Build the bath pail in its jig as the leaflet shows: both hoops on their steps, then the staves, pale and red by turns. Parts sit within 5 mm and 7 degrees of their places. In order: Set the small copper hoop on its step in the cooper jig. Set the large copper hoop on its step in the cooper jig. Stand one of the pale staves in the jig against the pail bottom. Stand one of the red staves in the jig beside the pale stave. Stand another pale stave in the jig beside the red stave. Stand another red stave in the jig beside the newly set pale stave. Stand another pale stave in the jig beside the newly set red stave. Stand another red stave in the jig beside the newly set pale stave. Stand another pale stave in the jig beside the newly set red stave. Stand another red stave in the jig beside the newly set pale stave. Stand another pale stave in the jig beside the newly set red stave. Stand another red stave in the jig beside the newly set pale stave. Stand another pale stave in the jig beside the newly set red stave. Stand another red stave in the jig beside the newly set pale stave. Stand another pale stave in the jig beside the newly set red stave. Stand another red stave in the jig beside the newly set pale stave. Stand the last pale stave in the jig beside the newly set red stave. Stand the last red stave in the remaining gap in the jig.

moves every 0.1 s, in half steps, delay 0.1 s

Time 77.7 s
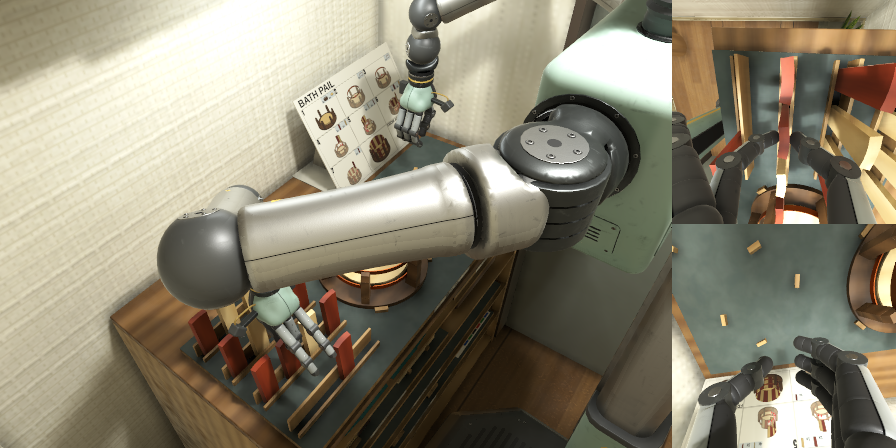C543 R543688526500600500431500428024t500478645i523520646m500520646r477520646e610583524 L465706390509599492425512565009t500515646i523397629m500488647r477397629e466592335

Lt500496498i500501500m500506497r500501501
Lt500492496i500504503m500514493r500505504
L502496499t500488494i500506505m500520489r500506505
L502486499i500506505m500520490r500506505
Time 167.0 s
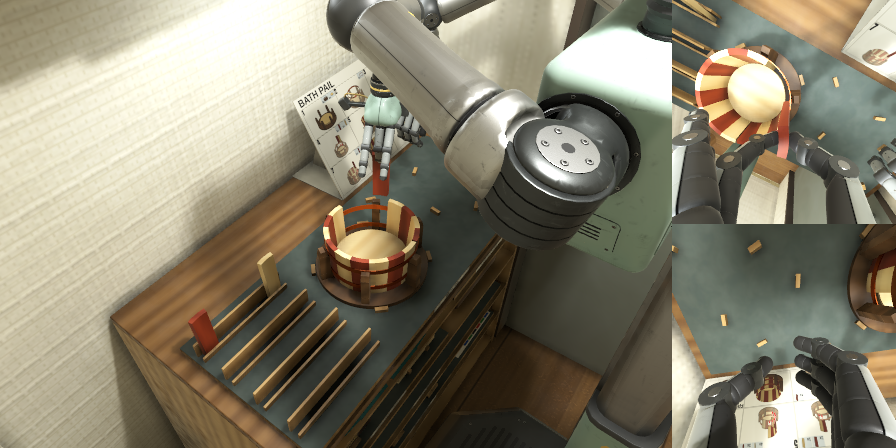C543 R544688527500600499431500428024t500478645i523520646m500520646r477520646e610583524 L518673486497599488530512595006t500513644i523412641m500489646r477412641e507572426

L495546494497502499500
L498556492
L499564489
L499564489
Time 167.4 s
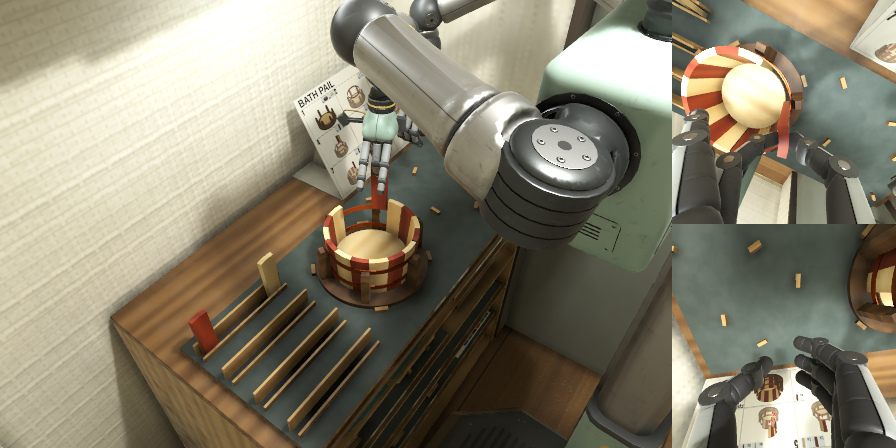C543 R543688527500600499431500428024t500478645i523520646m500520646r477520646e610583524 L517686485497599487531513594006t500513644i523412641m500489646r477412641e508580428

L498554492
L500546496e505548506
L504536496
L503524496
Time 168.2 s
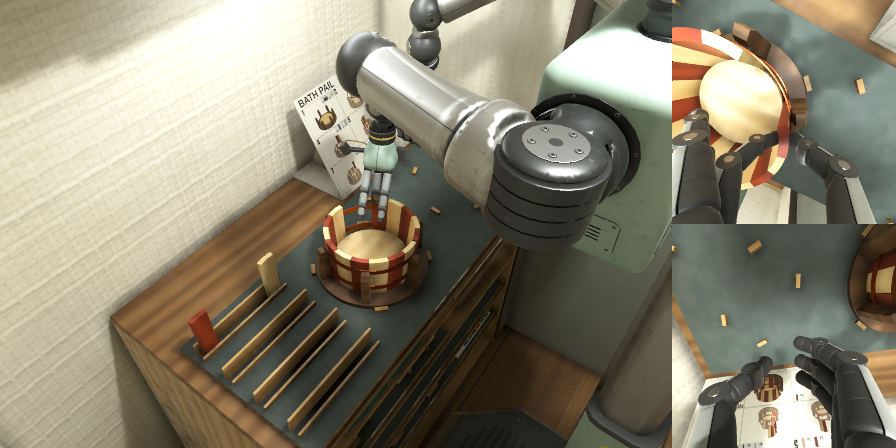C543 R543688527500600499431500428024t500478645i523520646m500520646r477520646e610583524 L518702485497599487531513594006t500513644i523412641m500489646r477412641e509592429

L500508496e504518500
Lt500501500
Lt500501500m500500499
Lt500503500m500497500
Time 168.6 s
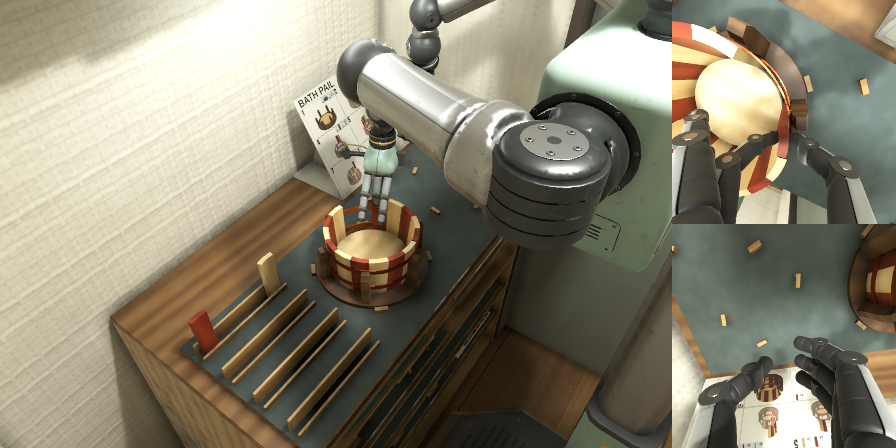C543 R543688527500600499431500428024t500478645i523520646m500520646r477520646e610583524 L518703484497599487531513594010t500515645i523412641m500487646r477412641e509594429

Lt500508500i500495497m500493500r500495497
Li500492494m500492501r500493495
Li500490493
L500488496i500493495m500497500r500490492
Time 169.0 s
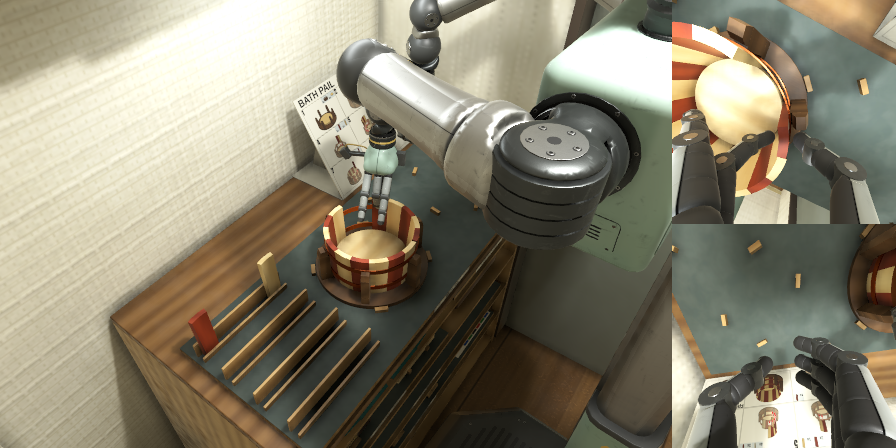C543 R543688527500600499431500428024t500478645i523520646m500520646r477520646e610583524 L518703484497599487531513594024t500521645i523407638m500480647r477408638e509594429

L501466497i500494495
L486448489500494500500
L452444468500478500500i500494495r500494495
L420454448500464500500
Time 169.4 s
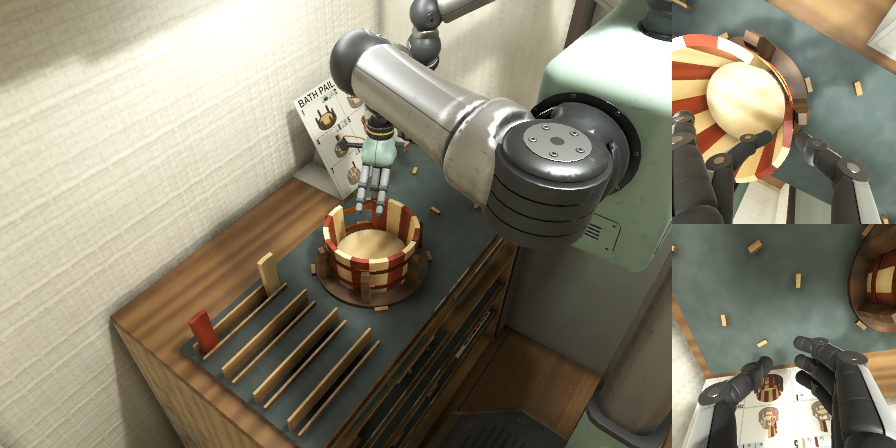C543 R544688527500600499431499428024t500478645i523520646m500520646r477520646e610583524 L513694482498599487524513596026t500522645i523401632m500479646r477401632e503588425

L402476435502454499500
L394494428502446499500
L394500428500440500500
L398498431500438500500
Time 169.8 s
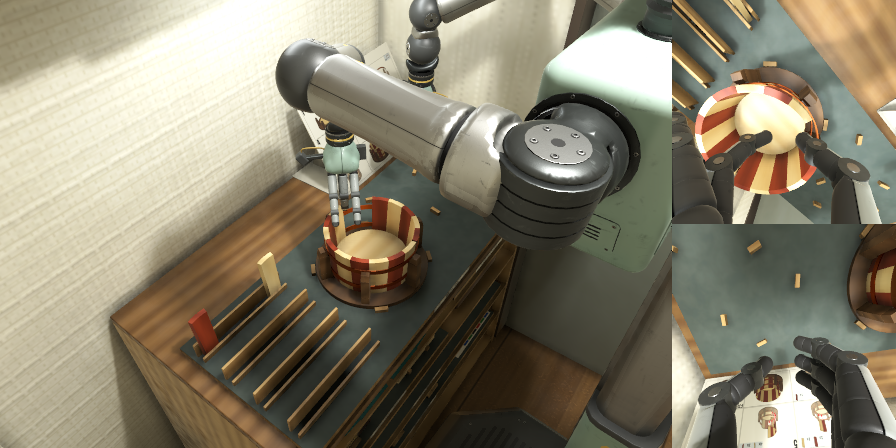C543 R543688527500600500431500428024t500478645i523520646m500520646r477520646e610583524 L490691468503599488484512598026t500523645i523397629m500479646r477398629e485586410

L397498429500438500500
L396500427500438500500
L397500429501442502500
L399500432499448503500
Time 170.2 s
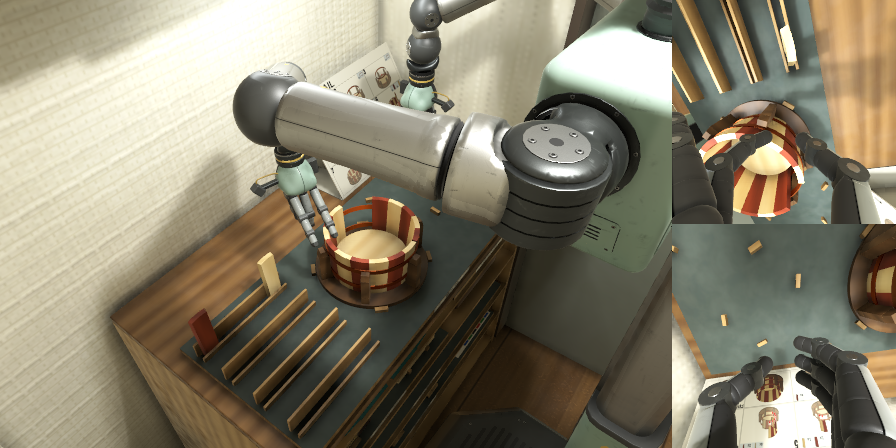C543 R544688527500600499431500428024t500478645i523520646m500520646r477520646e610583524 L467691454508599491442511580026t500523645i523397629m500479646r477398629e474589393

L409506440498458501500
L432514454500470500500
L457518468500482500500
L483516484
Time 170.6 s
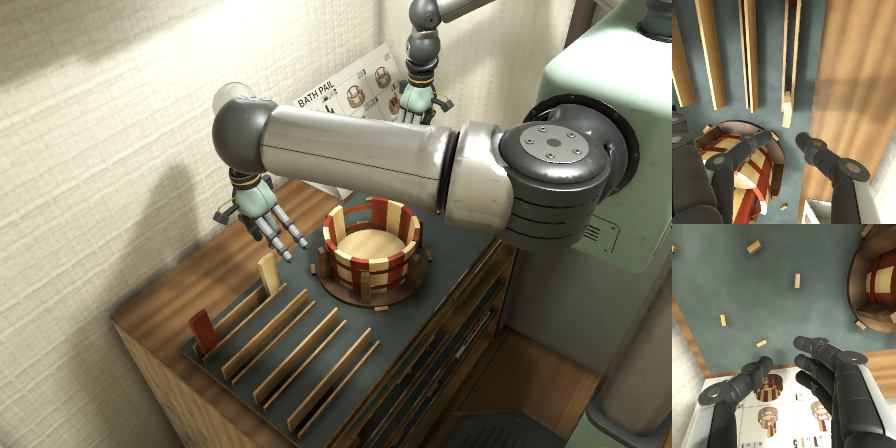C543 R543688527500600500431500428024t500478645i523520646m500520646r477520646e610583524 L451694444510599493424512564026t500523645i523397629m500479646r477398629e470592386

L496508493501498502500
hold
hold
hold
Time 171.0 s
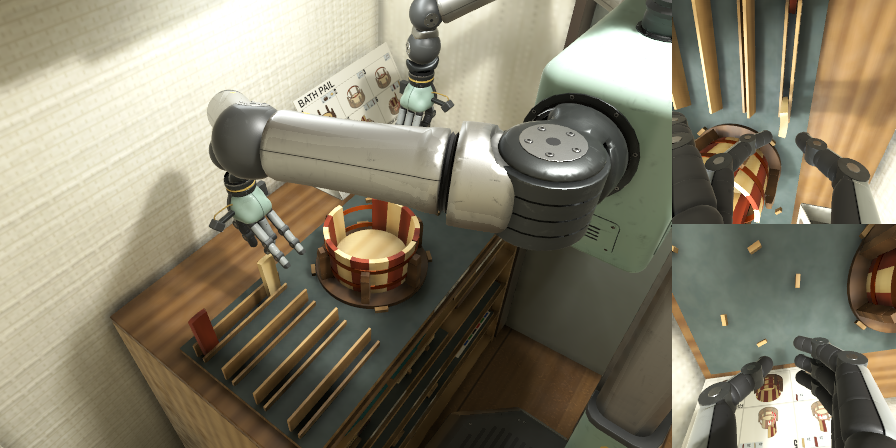C543 R543688527500600500431500428024t500478645i523520646m500520646r477520646e610583524 L450695443509599493423511563026t500523645i523397629m500479646r477398629e470592385

hold
hold
L502498499
hold
L504498498
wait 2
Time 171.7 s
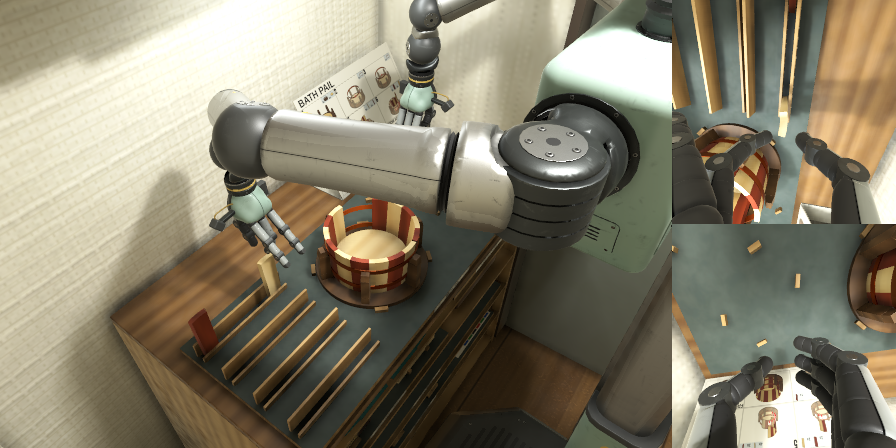C543 R543688527500600500431500428024t500478645i523520646m500520646r477520646e610583524 L451695444509599493423511563026t500523645i523397629m500479646r477398629e470592385

L504514496
L506530495t500498500m500501500
L506540495499502498500t500495500m500504500
L504540496
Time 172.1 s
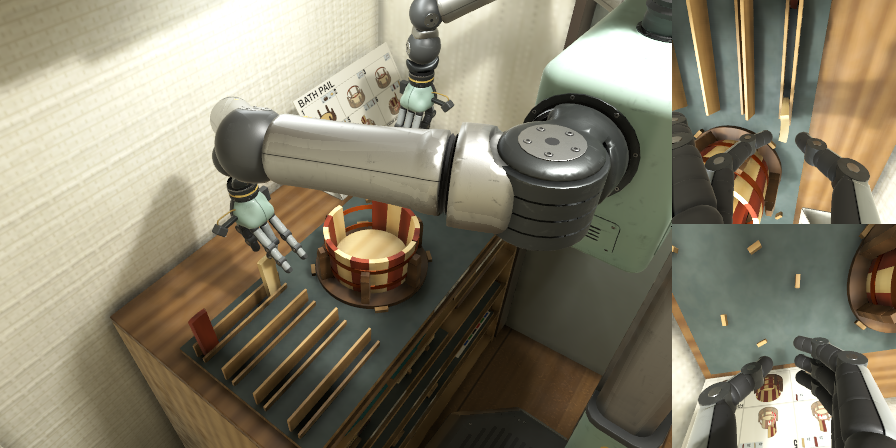C543 R543688527500600500431500428024t500478645i523520646m500520646r477520646e610583524 L451701443510599493424512563023t500521645i523397629m500480646r477398629e471596387

L506532495t500495500m500504500
L504520496t500495500m500504500
L503508496t500495500m500504500
Lt500495500m500504500
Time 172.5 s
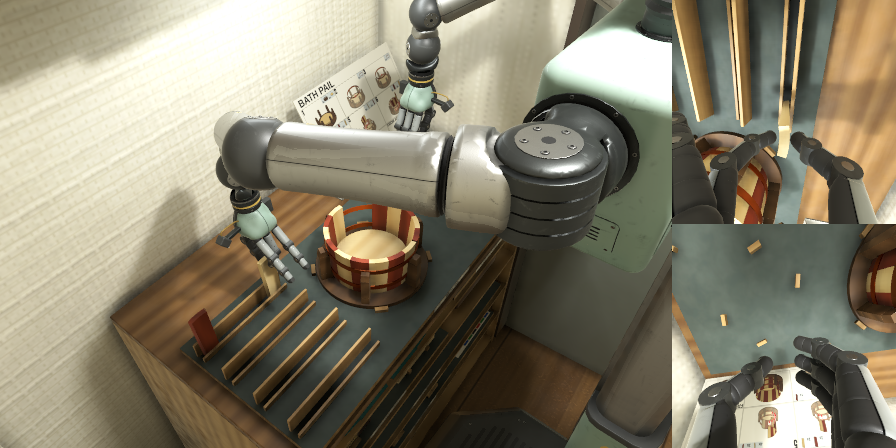C543 R543688527500600500431500428024t500478645i523520646m500520646r477520646e610583524 L452706443510599493424512564013t500515645i523397629m500485646r477398629e472599388

Lt500495500m500504500
Lt500495500m500504500
Lt500498499m500504499
L503496496t500494497i500502502m500511495r500502502
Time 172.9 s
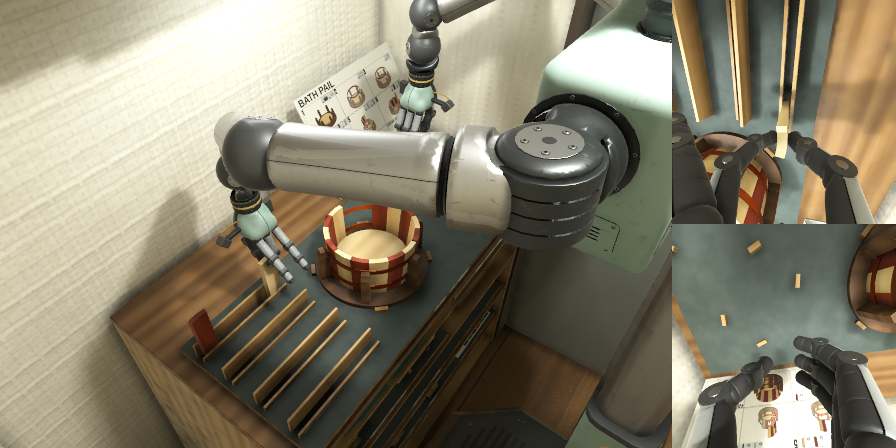C543 R543688527500600500431500428024t500478645i523520646m500520646r477520646e610583524 L452706443510599493424512564008t500512645i523397629m500487647r477398629e472599387

L501484497t500490494i500506505m500518491r500506505
L500468500t500489494i500508506m500519491r500508507
L500448500t500488495i500507506r500507506
L501428502i500506505r500506505e498456501
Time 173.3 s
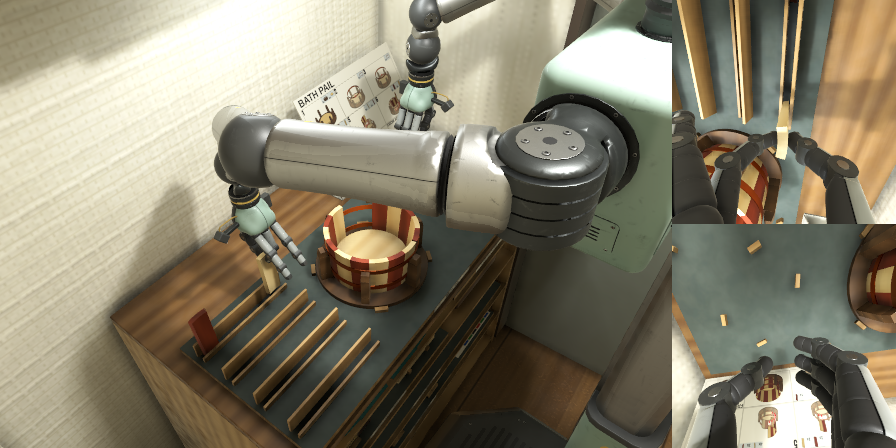C543 R543688527500600499431500428024t500478645i523520646m500520646r477520646e610583524 L451700443510599493424512564006t500512644i523405635m500488646r477404635e471595386

L508404512500508500500i500507505r500506504e502438508
L522392520500516500500r500505503e508422516
L547402539500526500500e520430535
L571422556498532501500i500504502r500505503e532442555
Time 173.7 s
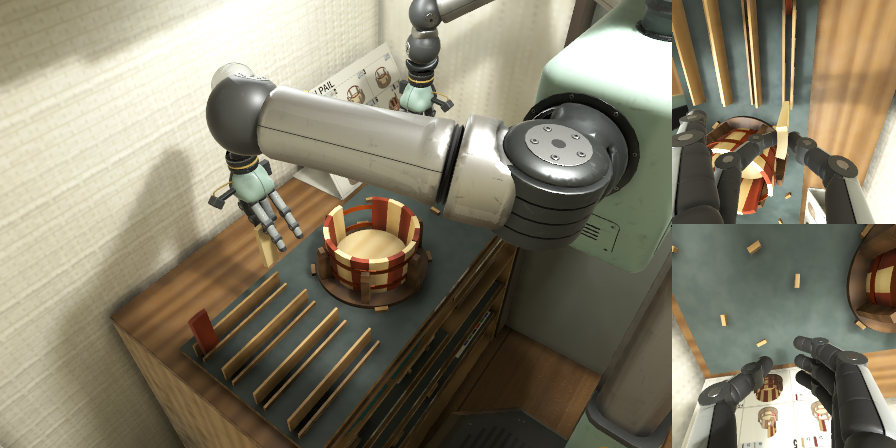C543 R543688526500600500431500428024t500478645i523520646m500520646r477520646e610583524 L456679448509599492432511572005t500511644i523412640m500488646r477411640e472580387

L591446569498538501500i500504502r500506504e544450570
L598468574500540500500i500504502r500506503
L602484574499542498500i500505502r500503502
L603492576499542498500
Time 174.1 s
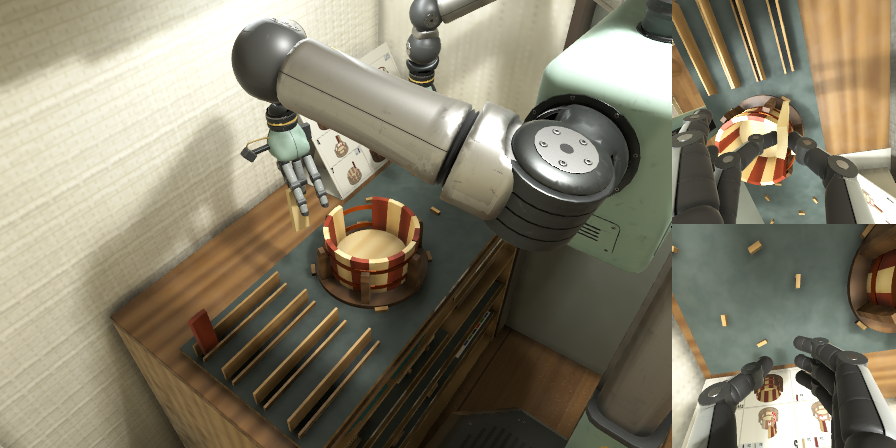C543 R544688527500600499431500428024t500478645i523520646m500520646r477520646e610583524 L477671464506599489456512589005t500511644i523417643m500488646r477417643e481572402

L602498574500540500500i500505502r500502501
L604500573502538499500i500504502r500500499
L596498566502530499500
L582500555503524501500r500501500
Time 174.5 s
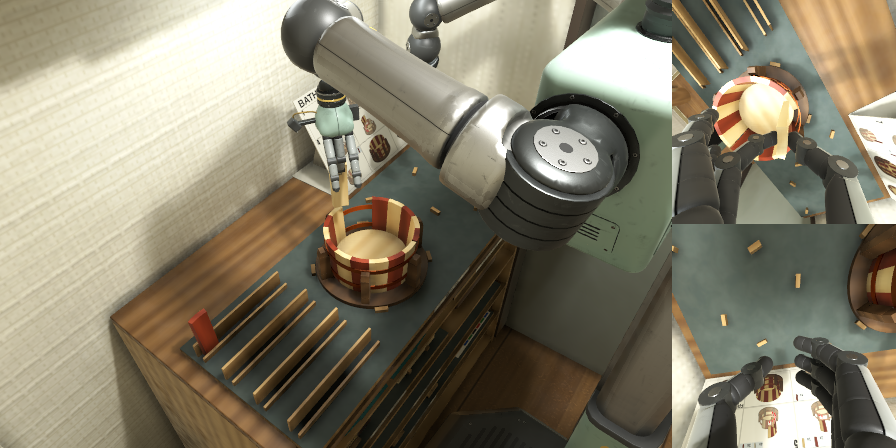C543 R543688527500600499431500428024t500478645i523520646m500520646r477520646e610583524 L499671480503599488483512598005t500511644i523422645m500488646r477418643e496572418

L557504538503516501500r500505502
L533506521500508500500
L515502508
hold
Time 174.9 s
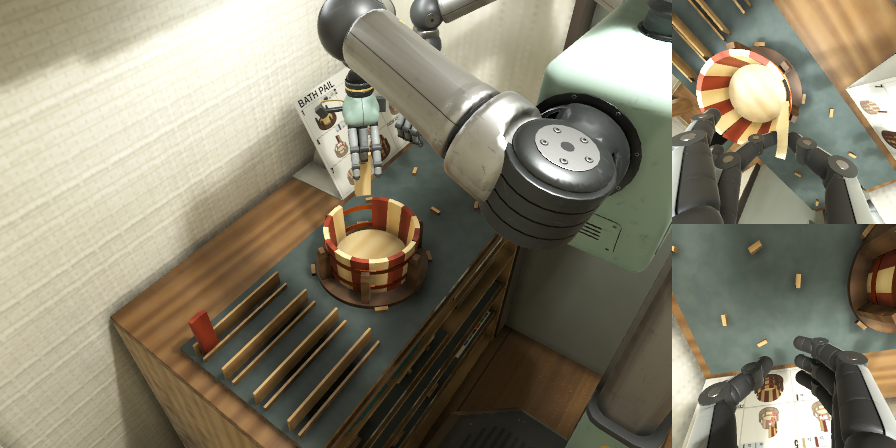C543 R543688527500600499431500428024t500478645i523520646m500520646r477520646e610583524 L508672487501599488491512599005t500511644i523423645m500488646r477422645e504574425

hold
hold
hold
hold
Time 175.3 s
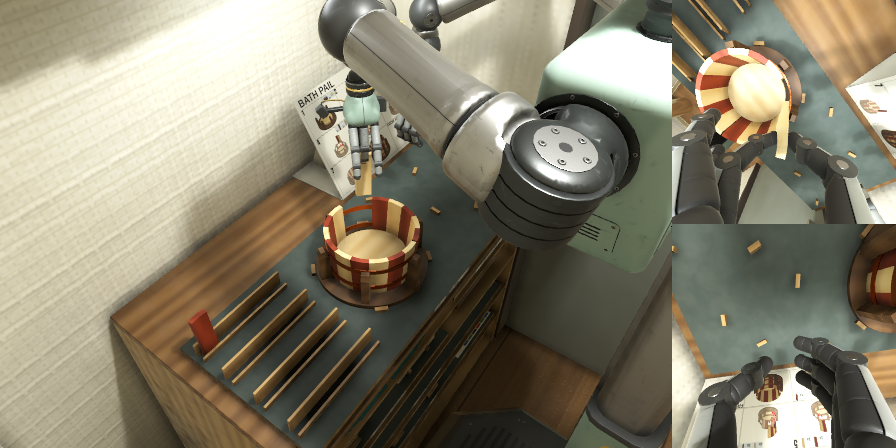C543 R543688527500600499431500428024t500478645i523520646m500520646r477520646e610583524 L508672487501599488491512599005t500511644i523423645m500488646r477422645e504574424

L500500496
L497500495
hold
L499498494
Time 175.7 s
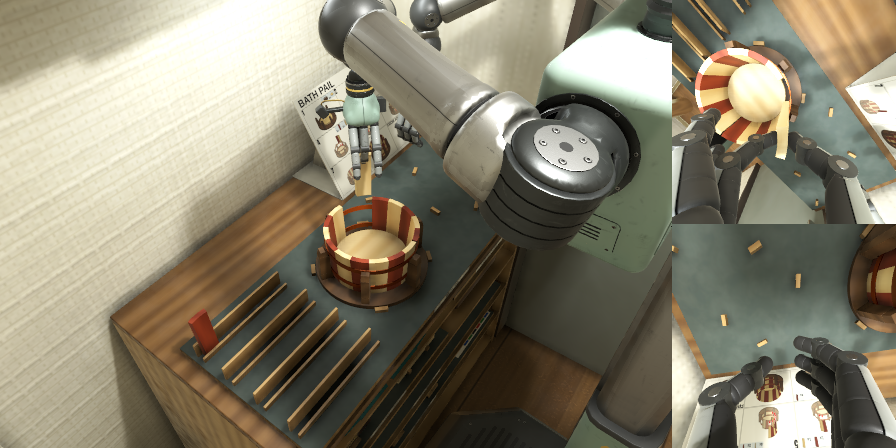C543 R543688527500600499431500428024t500478645i523520646m500520646r477520646e610583524 L508672487501599488491512599005t500511644i523423645m500488646r477422645e504574424

hold
hold
L501516497498502501500
L501536497496504500500
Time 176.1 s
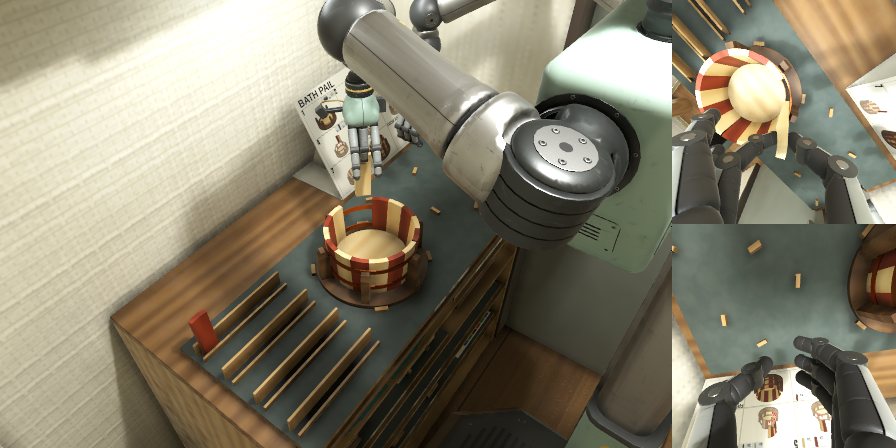C543 R543688527500600500431500428024t500478645i523520646m500520646r477520646e610583524 L507673487501599488491513599005t500511644i523423645m500488646r477422645e505575425

L502552495
L501558493
L502562490
L501562488
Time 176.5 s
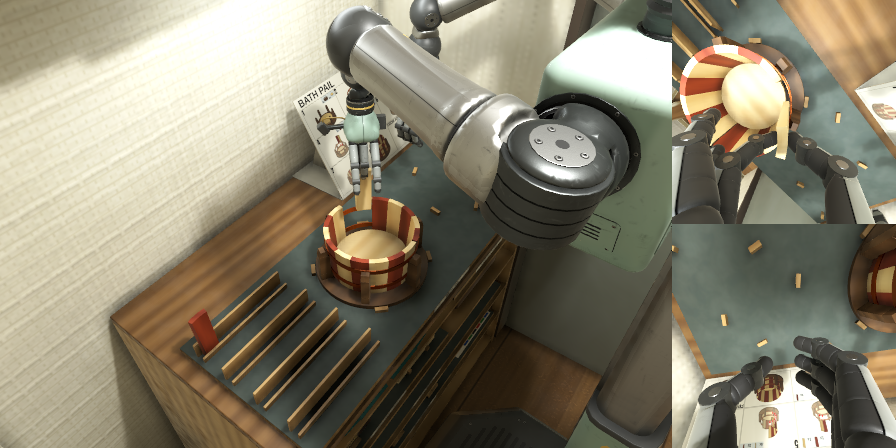C543 R543688527500600499431500428024t500478645i523520646m500520646r477520646e610583524 L508686486501599486492514599005t500511644i523423645m500488646r477422645e506583427

L502558490
L504546494
L503534496
L501524497
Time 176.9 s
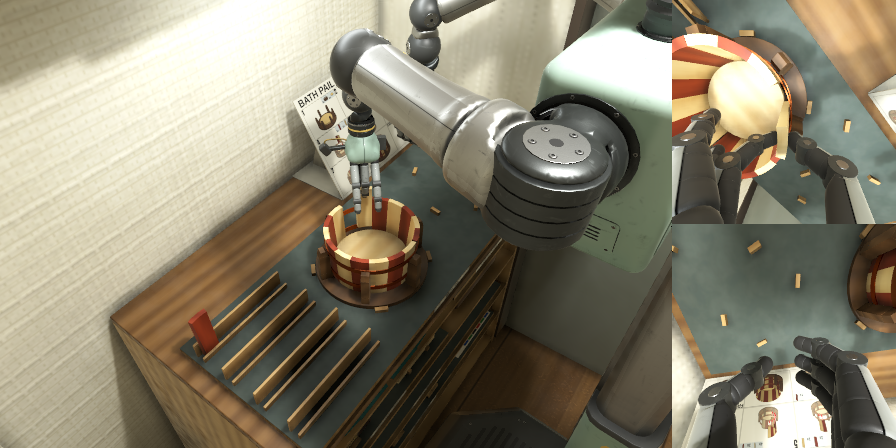C543 R543688527500600499431500428024t500478645i523520646m500520646r477520646e610583524 L508697486501599486492514599005t500511644i523423645m500488646r477422645e508591428

L503520496
L502522495t500491496m500514494
L501522493t500497499m500505499e510526502
L502516495t500501500m500499500e511526504
